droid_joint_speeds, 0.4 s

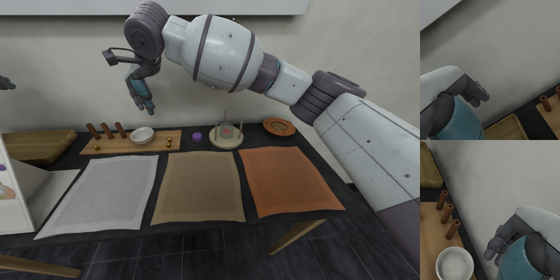R joints 123 17 -72 99 66 -79 40, 736 182 160, 0 0 -100, 76 65 0, 34, tips 21 31 153, 30 85 155, 6 85 155. L joints 80 68 0 105 71 -102 15, 659 557 259, 0 0 -100, -100 0 0, 119, tips 21 13 152, 30 -130 154, 6 -130 154. Torso joints 275. Base. Head -5 42. Camera 262 -7 411, 74 -6 -67, -9 -100 0

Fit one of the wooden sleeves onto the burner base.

[0.03, -0.38, -0.06, -0.37, -0.10, 0.04, 0.03, 0.72, 0.000, 0.000, 0.000, 0.000, 0.000, 0.000, 0.000, 0.000, 0.000, 0.00, 0.00, 0.00, 0.00, 0.00, 0.00, 0.00, 0.00, 0.000, 0.000, 0.000, 0.000, 0.000, 0.000, 0.000, 0.000, 0.000, -0.001, 0.000, 0.000, 0.000, 0.00, 0.00]
